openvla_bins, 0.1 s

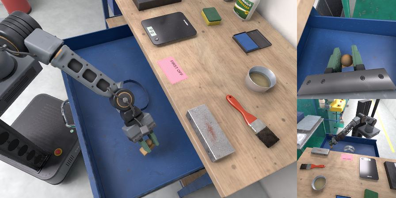R 6 157 692, 49 83 25, -75 55 -36, 26. Camera 793, 5 -51 -86

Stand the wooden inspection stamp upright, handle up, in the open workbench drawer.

127 132 135 128 129 129 0
